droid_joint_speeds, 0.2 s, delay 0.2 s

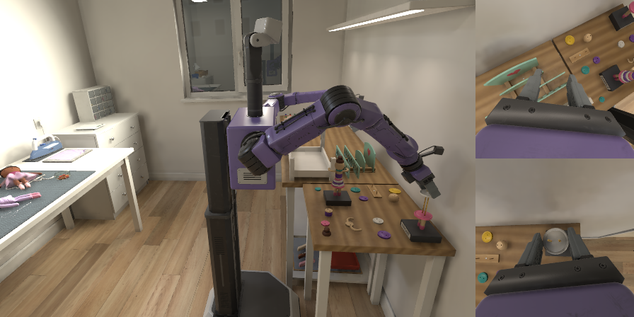R joints 130 12 29 89 96 30 52, 671 -122 970, 60 9 -80, 14 -99 0, 50. L joints 128 82 59 93 91 77 -54, 558 424 1045, 45 -36 -82, -63 -78 0, 50. Torso joints 732. Base. Camera 134 -1096 1482, -14 92 -37, 99 13 -5

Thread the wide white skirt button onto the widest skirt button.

[-0.16, -0.16, -0.17, -0.04, -0.33, -0.22, 0.56, 0.57, 0.00, 0.01, 0.00, 0.01, -0.01, 0.00, 0.00, 0.47, 0.001, 0.000, 0.000, 0.00]
